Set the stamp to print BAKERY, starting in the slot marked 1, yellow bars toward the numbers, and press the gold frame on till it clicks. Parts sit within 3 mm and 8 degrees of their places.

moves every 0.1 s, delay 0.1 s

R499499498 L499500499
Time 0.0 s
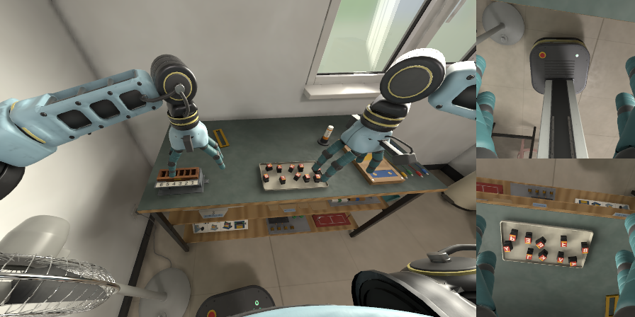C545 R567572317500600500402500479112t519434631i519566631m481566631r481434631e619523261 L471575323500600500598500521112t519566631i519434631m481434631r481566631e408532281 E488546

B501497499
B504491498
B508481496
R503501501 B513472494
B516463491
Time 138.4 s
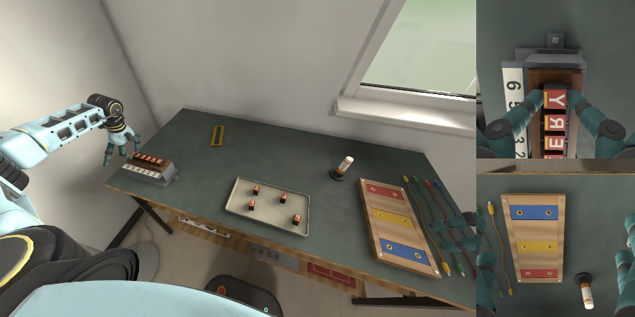C547 R610571268500600500405500530112t519434631i519566631m481566631r481434631e617524192 L384614368481598506529500596112t519592615i519408615m481482635r481517634e387550289 E517548

Lm500491500r500511500
Lm500495499r500506499
Lm500500498r500500498
Lm500502498r500497498
Lm500502498r500497498
Lm500501498
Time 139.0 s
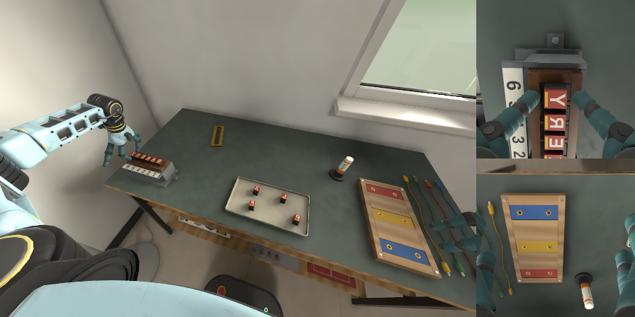C547 R610571268500600500405500530112t519434631i519566631m481566631r481434631e617524192 L384614368481598506529500596112t519592615i519408615m481478632r481523632e387550289 E517548

Lr500499499
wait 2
L500495499t500472515i500538516m500483500r500516500
L501488498t500462516
L505472497
L512458493500501500500t500482503i500518502
L526447486500503499500t500487500i500513500r500503499
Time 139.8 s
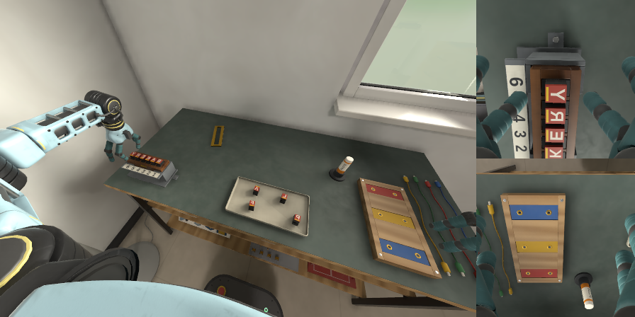C547 R610571268500600500405500530112t519434631i519566631m481566631r481434631e617524192 L385608367481598506530500596097t519556631i519443631m481463632r481537632e386548288 E517548

L542443478499505498500t500488500i500512500
L557446470499507497500t500488500i500513501
L566453465498508497500t500497500i500508500m500507499r500493499
L571468463498508497500t500486499i500524498m500524495r500476496
L572482463497508497500t500496500i500506500m500505500r500495500
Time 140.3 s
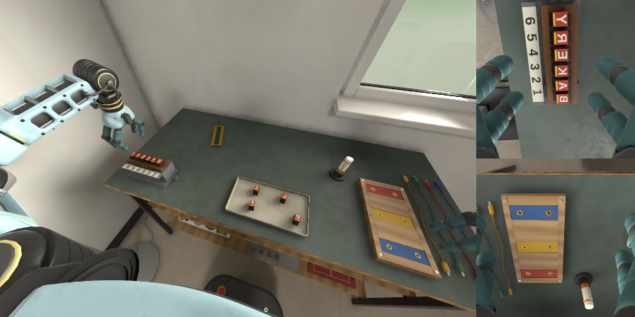C547 R610571268500600500405500530112t519434631i519566631m481566631r481434631e617524192 L407585356484598508538499592066t519541631i519460631m481465631r481535631e384545285 E517548

L573493463497509497500t500499500i500498500m500492501r500508501
L573498462497509496500t500504500
Re500500499 L573501462497509496500e513497520
L573501461497508496500i500498500e518496526
L574501462497508496500e523495531
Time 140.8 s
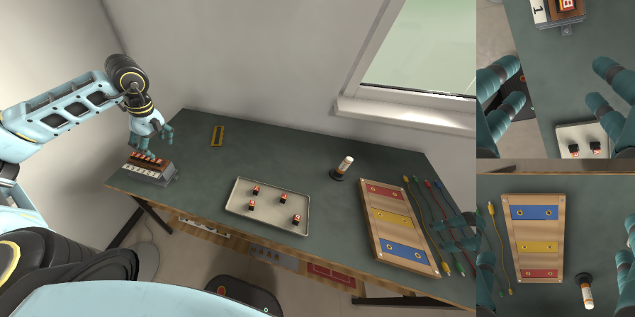C547 R610571268500600500405500530112t519434631i519566631m481566631r481434631e617524192 L440582340489599507550500586060t519538631i519462631m481462632r481538631e389544292 E517548

L574501462497509496500
L574501462497509496500
L573501462497509496500
L573501462497509496500
L574501461496509496500
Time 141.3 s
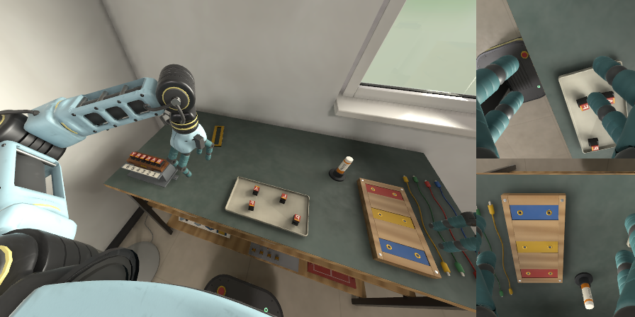C547 R610572268500600500405500530112t519434631i519566631m481566631r481434631e617524192 L473582324494600505561500579061t519538631i519462631m481461632r481539631e406543309 E517548

L574501461496508496500e565495532
L572501462497508496500
L565501465497508497500
L556501470498507497500
L539501478498505497500
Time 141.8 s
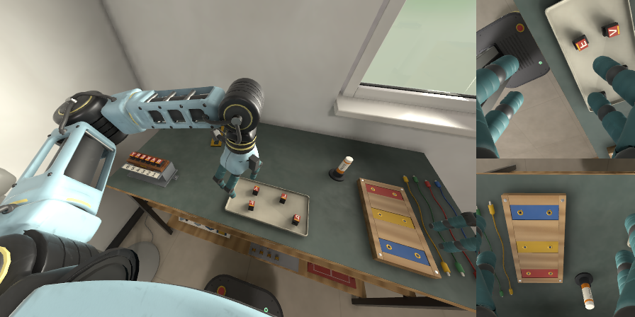C547 R610572268500600500405500530112t519434631i519566631m481566631r481434631e617524192 L507583307498600501572501570061t519538631i519462631m481461632r481539631e435541321 E517548

L523500486
L509500493
hold
L500500499
hold
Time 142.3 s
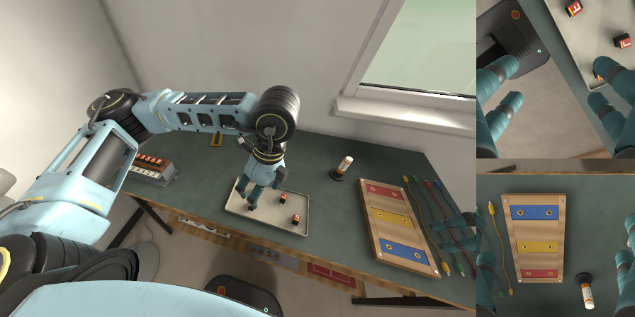C547 R609572268500600500405500530112t519434631i519566631m481566631r481434631e617524192 L514583304499600500573500568061t519538631i519462631m481461632r481539631e441541321 E517548

hold
hold
hold
L497500500
hold
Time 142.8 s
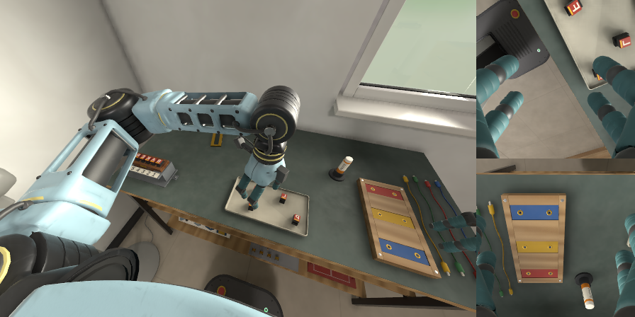C547 R610572268500600500405500530112t519434631i519566631m481566631r481434631e617524192 L514583304500600500573500568061t519538631i519462631m481461632r481539631e441541321 E517548

hold
hold
hold
B500500505
B500501514
B501502524
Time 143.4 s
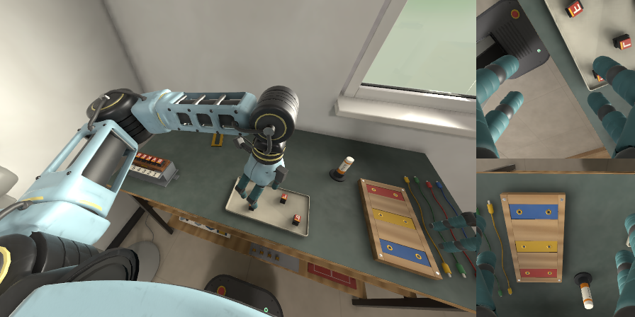C547 R609572268500600500405500530112t519434631i519566631m481566631r481434631e616524192 L513583304500600500573500568061t519538631i519462631m481461632r481539631e440541321 E517548

B501503533
B501504542
B501505550
B501505557
B501505564
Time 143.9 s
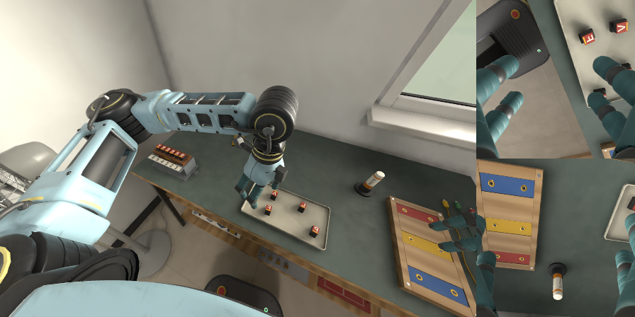C547 R609572268500600500405500530112t519434631i519566631m481566631r481434631e616524189 L513583304500600500573500568061t519538631i519462631m481461632r481539631e443541322 E517548

B501506570
B501507574
B501507576
B501507578
B501507580
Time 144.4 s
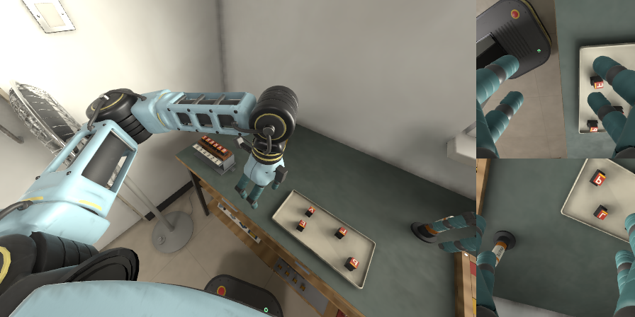C547 R609572268500600500405500530112t519434631i519566631m481566631r481434631e616524188 L513583304500600500573500568061t519538631i519462631m481461632r481539631e444541322 E517548

B501507580
B501506577
B501506574
B501506570
B501506565
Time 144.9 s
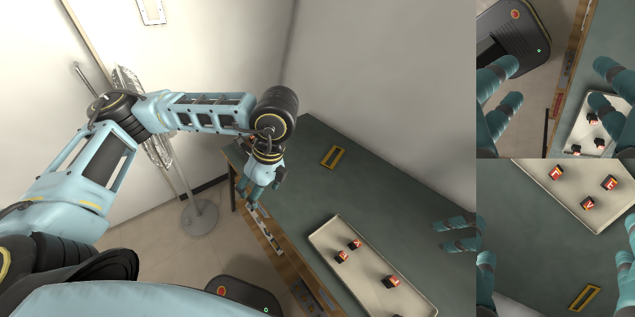C547 R610572268500600500405500530112t519434631i519566631m481566631r481434631e617524192 L513583304500600500573500568061t519538631i519462631m481461632r481539631e440541321 E517548

B501505558
B501505551
B501504544
B501503535
B500502525
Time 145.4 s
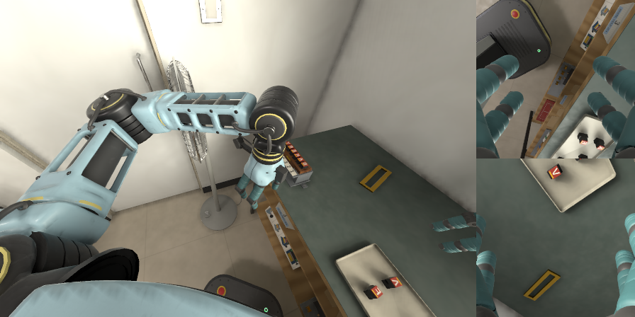C547 R610572268500600500405500530112t519434631i519566631m481566631r481434631e617524192 L513583304500600500573500568061t519538631i519462631m481461632r481539631e441541321 E517548

B500501515
B501500508
B504499510
B508497523
B514494539
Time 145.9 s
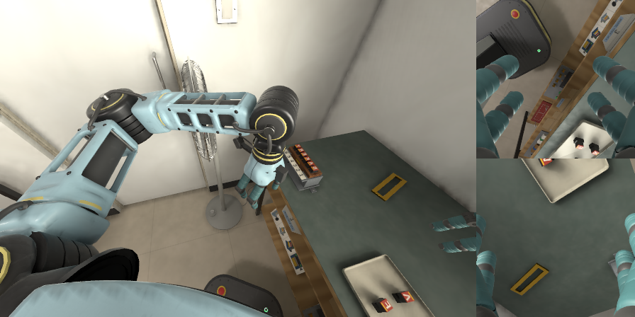C547 R610572268500600500405500530112t519434631i519566631m481566631r481434631e617524193 L513583304500600500573500568061t519538631i519462631m481461632r481539631e441542322 E517548

B520492553
B524491562
B525491566
B524491566
B523492561
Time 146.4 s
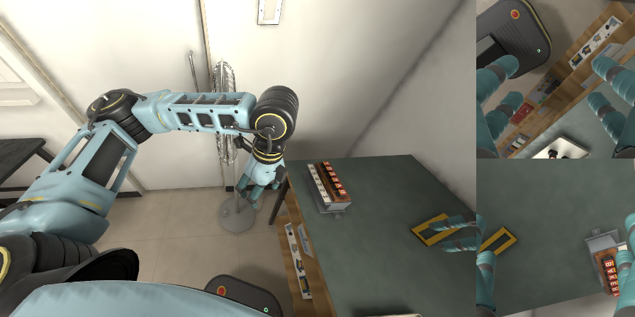C547 R609572268500600500405500530112t519434631i519566631m481566631r481434631e616524192 L513583304500600500573500568061t519538631i519462631m481461632r481539631e440541321 E517548

B519493552
B514495538
B508497523
hold
hold
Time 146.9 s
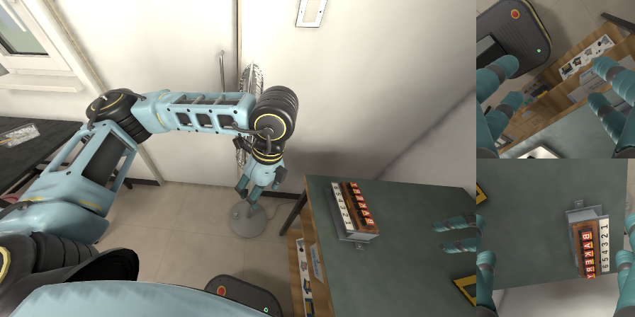C547 R609572268500600500405500530112t519434631i519566631m481566631r481434631e616523191 L513583303500600500573500568061t519538631i519462631m481461632r481539631e440541320 E517548

hold
hold
hold
hold
hold
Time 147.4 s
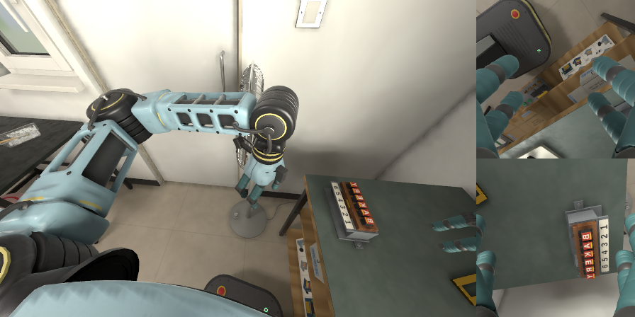C547 R610572268500600500405500530112t519434631i519566631m481566631r481434631e617524192 L513583304500600500573500568061t519538631i519462631m481461632r481539631e440541321 E517548

hold
E495500
E475499
E445498
E411497
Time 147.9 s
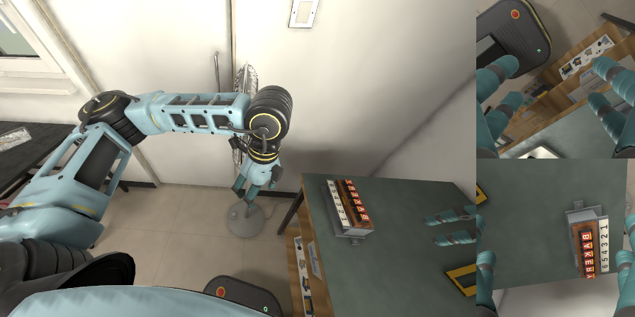C547 R603572283500600500401500516112t519434631i519566631m481566631r481434631e621524208 L503583305500600500563500578061t519538631i519462631m481461632r481539631e428541312 E509548

E383496
E367495
E366495
E379496
E405497
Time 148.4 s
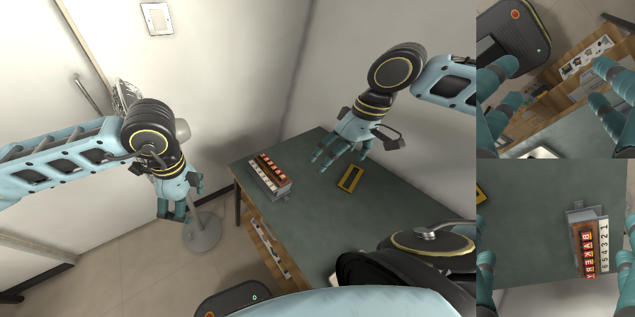C546 R548572336500600500413500451112t519434631i519566631m481566631r481434631e608524289 L456584290500600500500500600061t519538631i519462631m481461632r481539631e393542249 E470546

E441498
hold
hold
hold
hold
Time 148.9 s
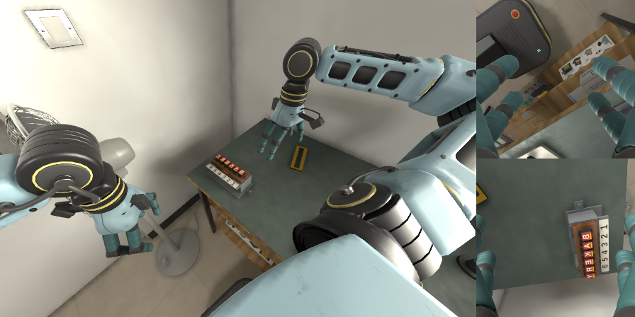C545 R531572342500600500421500438112t519434631i519566631m481566631r481434631e598524305 L447584283500600500485500599061t519538631i519462631m481461632r481539631e392542232 E462546

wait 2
R502503501500502500500t500504500i500496500m500496500r500504500
R506508505500504500500t500512500i500488500m500488500r500512500
R515520515500510500500t500512500
R524533526501517500500t500511500i500489500m500489500r500511500
R534544537501525500500t500511500i500490500m500490500r500510500
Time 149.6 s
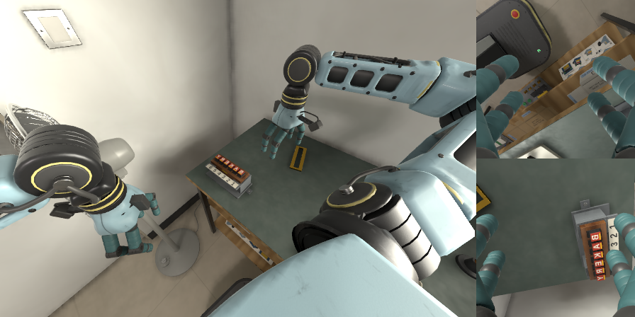C545 R536579347500600499415499447091t519447631i519554632m481554632r481446632e599524303 L447584283500600500485500599061t519538631i519462631m481461632r481539631e392542233 E462546

R540551544501529500500t500510500i500489500m500489500r500511500
R544555548501532499500t500512500i500481500m500481500r500519500
R546556549501533499500t500502500i500498500m500498500r500502500
R547557550501533499500t500510499i500486499m500486499r500514499
R547556550501533499500t500497499i500504499m500504499r500496499
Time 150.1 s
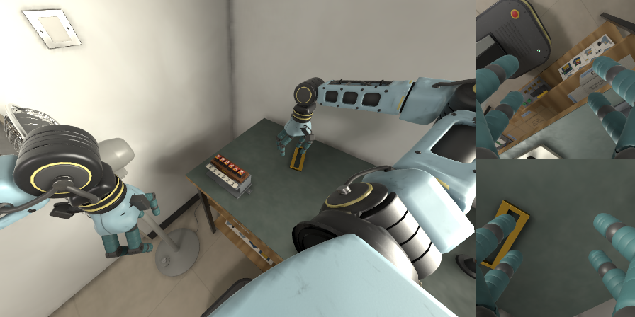C545 R555603369499600499400499493064t519460631i519540632m481540632r481460632e598529308 L447584283500600500485500599061t519538631i519462631m481461632r481539631e392542232 E462546

R546557549501532499500
R543556547502531499500
R537552539502527498500t500498500
R529545530502521498500
R518532518501514498500
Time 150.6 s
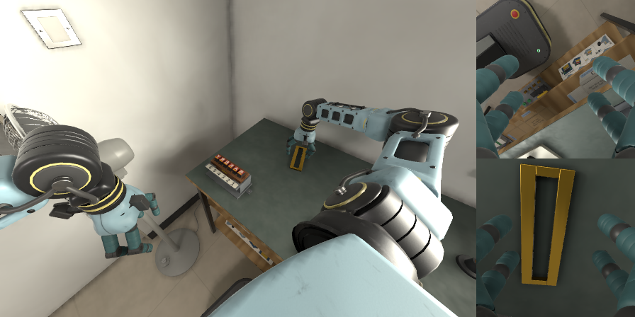C545 R573628388499600499407500536070t519457631i519543631m481543631r481457631e592551318 L447584283500600500485500599061t519538631i519462631m481461632r481539631e391542232 E462546

R509519508
R503508502502503499500
hold
hold
hold
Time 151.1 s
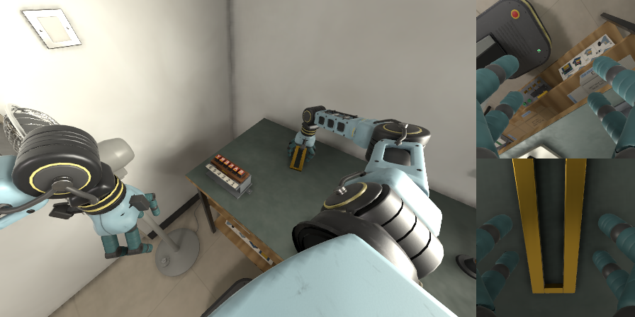C545 R575633391500600500409500542070t519457631i519543631m481543631r481457631e590555319 L447584283500600500485500599061t519538631i519462631m481461632r481539631e392542232 E462546

hold
hold
hold
R499498498
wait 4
R502500499
R504501500500499501500
R505503500
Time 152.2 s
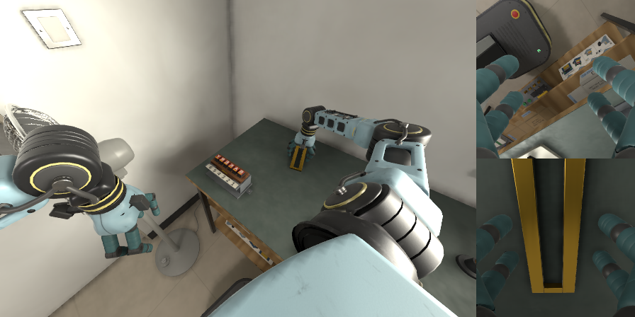C545 R576633391500600500409500542070t519457631i519543631m481543631r481457631e590555319 L447584283500600500485500599061t519538631i519462631m481461632r481539631e392542232 E462546

R504503500
R503504500500499500500
R502504500
R501505499
R500505499
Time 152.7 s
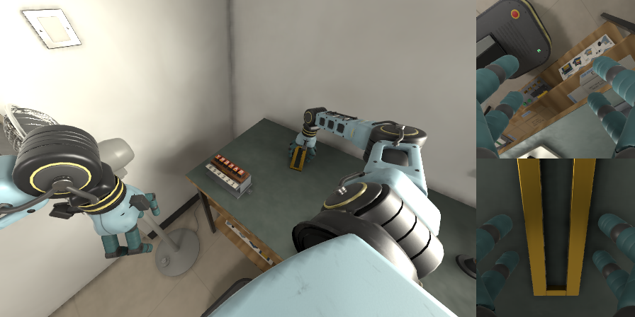C545 R577635392499600500409499541070t519457631i519543631m481543631r481457631e590557319 L447584283500600500485500599061t519538631i519462631m481461632r481539631e392542232 E462546

R500505498
R500504498
R500504498
R500499498
hold
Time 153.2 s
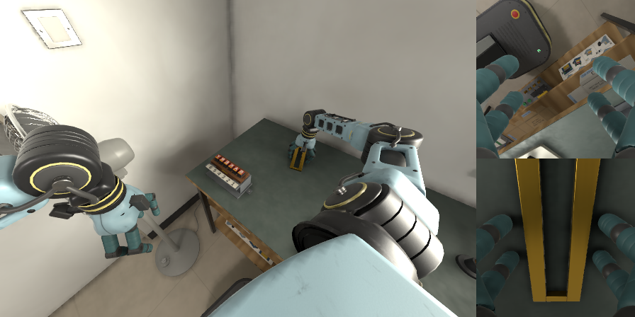C545 R577637392500600500409500541070t519457631i519543631m481543631r481457631e589558320 L447584283500600500485500599061t519538631i519462631m481461632r481539631e392542233 E462546

hold
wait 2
Rr500500501
R500499499t500508500i500492500m500492500r500508500
Rt500513500i500487500m500487500r500513500
Rt500512500m500488500
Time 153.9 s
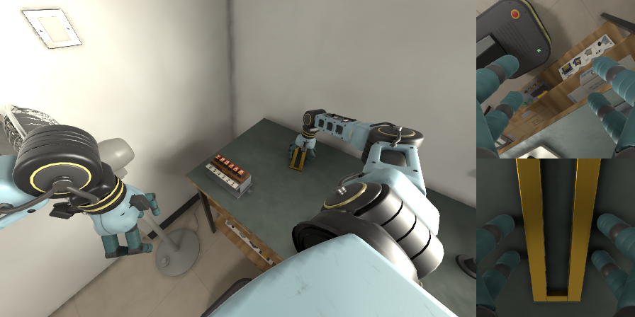C545 R577637392500600500409500541054t519466631i519536631m481536631r481463631e589558320 L447584283500600500485500599061t519538631i519462631m481461632r481539631e392542232 E462546

Rt500503500i500495500m500495500r500505500
Rt500509498i500484497m500485497r500515497
Rt500518496i500471492m500471492r500528493
Rt500523493i500465488m500465488r500534489
Rt500522494m500466489
R500498499m500467489
R500494498
R500486499
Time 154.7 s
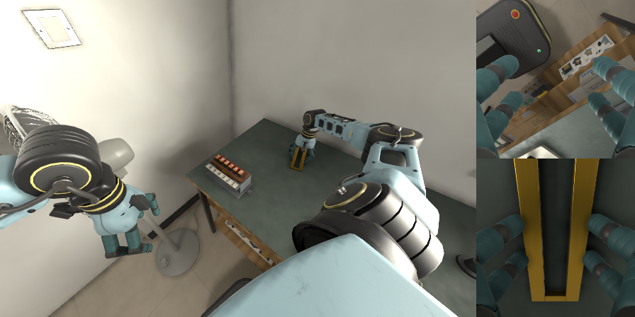C545 R577637392500600500409500541049t519468630i519533631m481533631r481467630e589558320 L447584283500600500485500599061t519538631i519462631m481461632r481539631e392542232 E462546

R500470498
R498455498
R495445496500498499500
R487444494500495500500
R472452489500488500500
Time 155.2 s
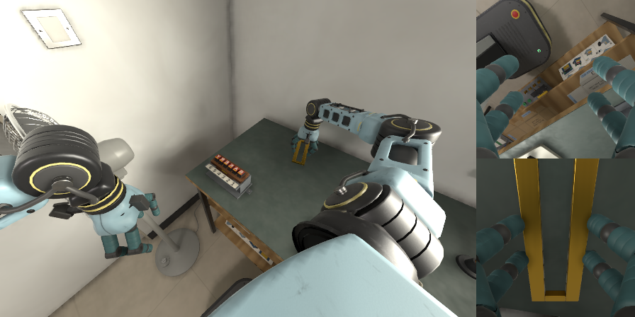C545 R576620391500600500408500540049t519468630i519533631m481533631r481467630e593548317 L447584283500600500485500599061t519538631i519462631m481461632r481539631e391542232 E462546

R457465483499482500500
R443479478499476500500
R435490475499473500500
R431496474500471501500
R430499474500471501500
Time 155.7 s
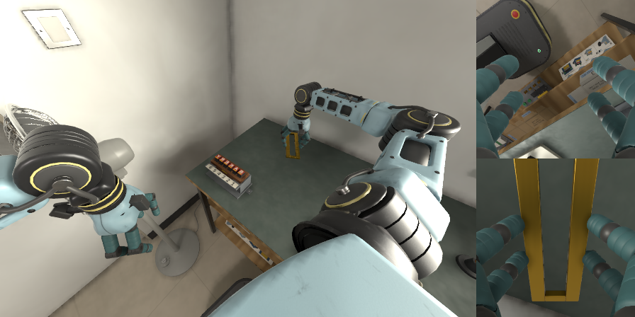C545 R554609384501600500400501509049t519468630i519533631m481533631r481467630e592549318 L447584283500600500485500599061t519538631i519462631m481461632r481539631e392542232 E462546

R429499474500471501500
R429499474500471501500
R430498474500471501500
R430499474500471501500
R430499474500471501500
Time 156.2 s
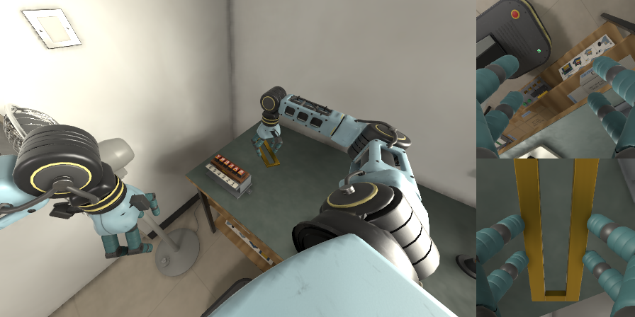C545 R522609372501600500407500464049t519468630i519533631m481533631r481467630e580564325 L447584283500600500485500599061t519538631i519462631m481461632r481539631e392542232 E462546

R432499475500472501500e452522518
R436498476500473501500
R445499479500477500500
R460502484500483500500
R476506489500490501500
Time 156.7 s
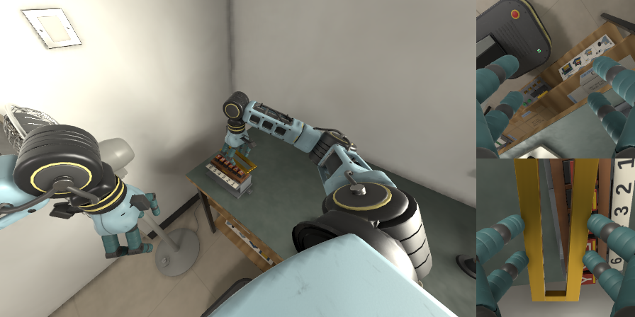C545 R494609362501600500429500429049t519468630i519533631m481533631r481467630e560572332 L448584283500600500485500599061t519538631i519462631m481461632r481539631e392542232 E462546

R489507494500495501500
R496506497
R500503499
hold
hold
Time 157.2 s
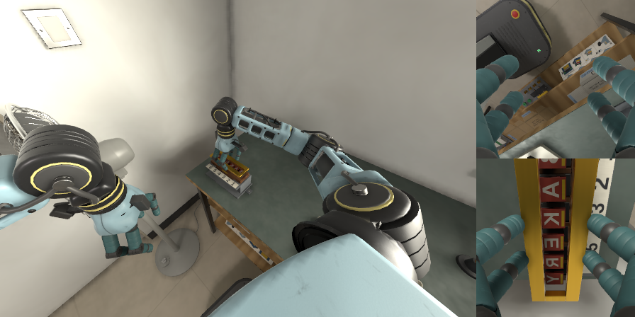C545 R490612361500600500434500425049t519468630i519533631m481533631r481467630e558573331 L448584283500600500485500599061t519538631i519462631m481461632r481539631e392542232 E462546

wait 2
R501500498
R502500498500499500500
R502501499
R501501499
R500503499
